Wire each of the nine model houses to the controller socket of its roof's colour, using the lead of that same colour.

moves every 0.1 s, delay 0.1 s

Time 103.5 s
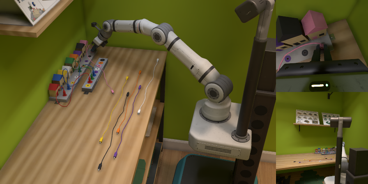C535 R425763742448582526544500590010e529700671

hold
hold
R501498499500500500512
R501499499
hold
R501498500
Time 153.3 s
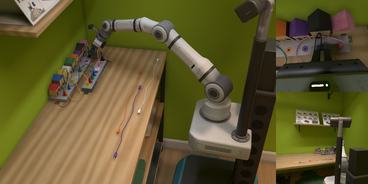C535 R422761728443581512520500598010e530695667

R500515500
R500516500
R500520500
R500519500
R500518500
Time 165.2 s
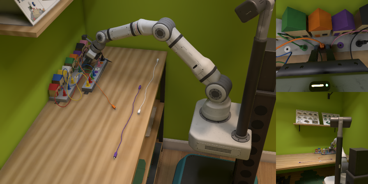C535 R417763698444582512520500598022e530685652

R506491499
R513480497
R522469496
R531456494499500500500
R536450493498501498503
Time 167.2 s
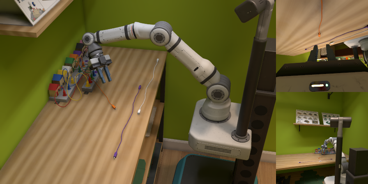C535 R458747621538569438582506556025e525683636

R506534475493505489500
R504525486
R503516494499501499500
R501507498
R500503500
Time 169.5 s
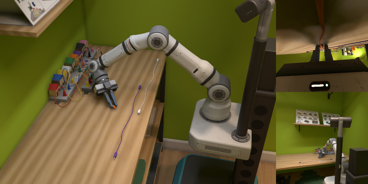C535 R467768603541556428587499549011e521686631

R499503498
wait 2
R499498499500501501500
R499491500
R498478507502499503500
R496468518505497506500
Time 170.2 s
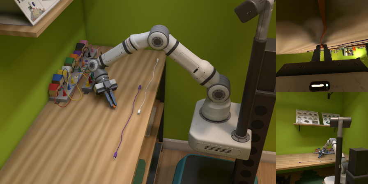C535 R466765604540558429587500549010e523684631

R492462532508494511500
R488460544511492516500
R484459554514490519500
R482460559515489521500
R480462563516489522500
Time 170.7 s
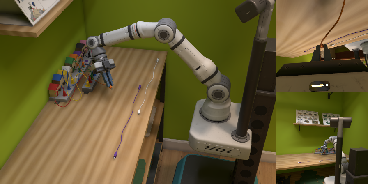C535 R461747623531577445579511560010e530678634

R479464566517488523500
R478470569517488523500
R476478570516489523500
R475486572516489522500
R475489573516489522500
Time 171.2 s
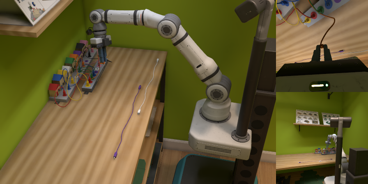C535 R450732657505596473559519578010e535675640

R474491574517489522500
R474492575516489523500
R475495572517488523500
R477500567517488523500
R484514552516489523500
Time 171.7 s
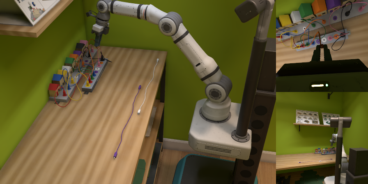C535 R438727693471596498536512593010e537677649

R493529536514490521500
R506544517511493516500
R514552505508495512500
R517552498505497507500
R515543497
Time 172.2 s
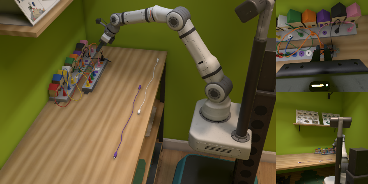C535 R439745706445583511520501598010e546670651

R509529498
R503517499
R501507500
R500503499
hold
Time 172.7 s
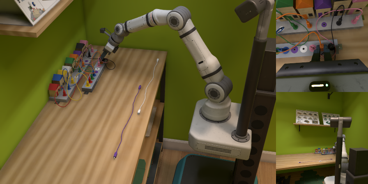C535 R442756705444582511520500598010e547670651

hold
R499502500
R499504499
R499506499
R500505499
R500505500
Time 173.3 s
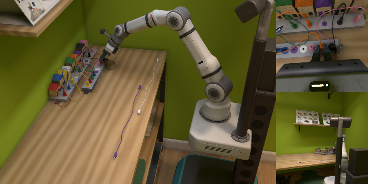C535 R442758705444582511520500598010e546671651

R500506500
R500508500
R500509500
R500512500
R500513500
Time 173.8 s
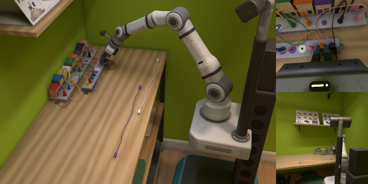C535 R442760705443581512520500598010e546671652

R500516500
R499517500
hold
hold
R500510500
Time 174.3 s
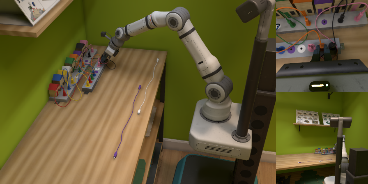C535 R442761705442581512520500598010e545672652

R500504500
R500501499
R500498499
hold
hold
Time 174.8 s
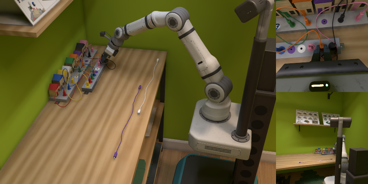C535 R442761705444582512520500598010e545672652

R500499499500500500512
hold
hold
R501499500
R503496500
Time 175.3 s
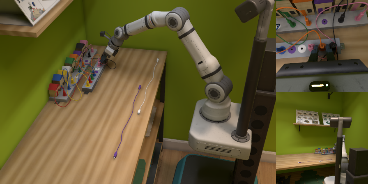C535 R442761705444582512520500598022e545672652

R507491499
R514480498
R521470496
R530457494501498498500
R536452491503495494503
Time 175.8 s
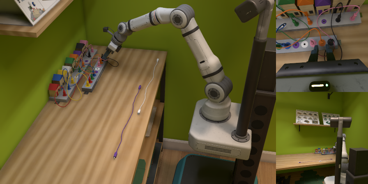C535 R448752704444582512520500598022e551667649

R539455487508490488500
R539466480512485482500
R535484470516480476500
R533498461518477473500
R531510453520476470500
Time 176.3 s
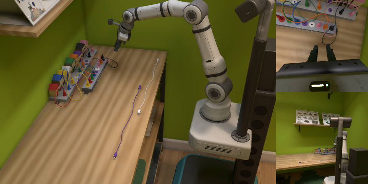C535 R466735693465592517493480598025e564658639

R531515448521475469500
R529517446521474469500
R529517446520474469500
R528515447520475469500
R527514448520475470500
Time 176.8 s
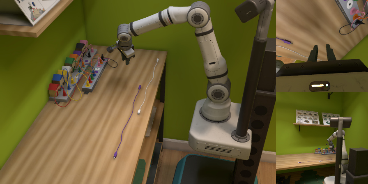C535 R481743667502591542439467573025e566655626

R526514448520475470500
R525514448519475470500
R522517453518477473500
R519521462515481477500
R514524476511487484500
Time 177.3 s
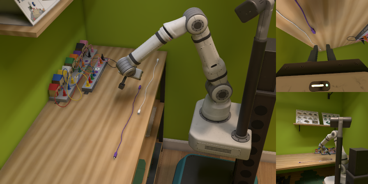C535 R493750642516566574405489530025e560657613

R508525488506492490500
R504521497502497495500
R502515501500499498500
R501508502
hold
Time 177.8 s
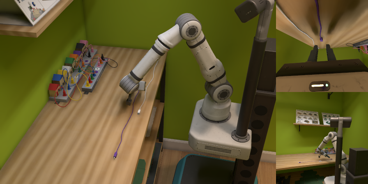C535 R497760638517557580402500520025e552661607

hold
hold
R501502505500500500493
R502505512
R504509520
R505512523501499500500
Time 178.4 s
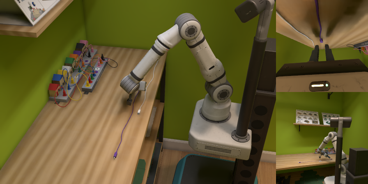C535 R497762641517558580402500520018e552661607

R504514519
R503514512
R501511506
R501508502
hold
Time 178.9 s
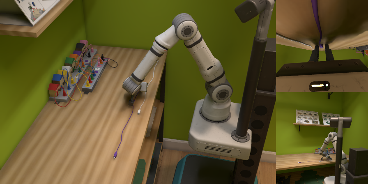C535 R499768648516557581402500519018e549663610

hold
R500503500499500500482
hold
hold
hold
hold
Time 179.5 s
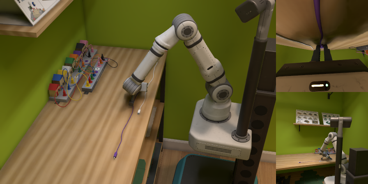C535 R499768648516557581402500519010e549663610

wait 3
R499498501
R498492501499500501500
R495480505497502504500
R490471510495506507500
R480466521491511513500
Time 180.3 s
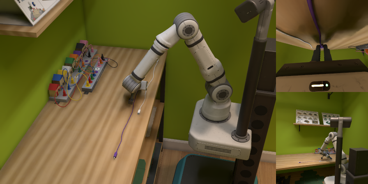C535 R498765648516558580402499520010e551661611

R469467530487516519500
R460467538484521524500
R455467542482523527500
R452468544481524529500
R452469544481524529500
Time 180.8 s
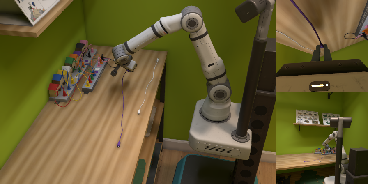C535 R482748664513580559417476551010e557658622

R451470544481523529500
R449472544481523529500
R447477547481524529500
R444482549481524529500
R443488549481524529500
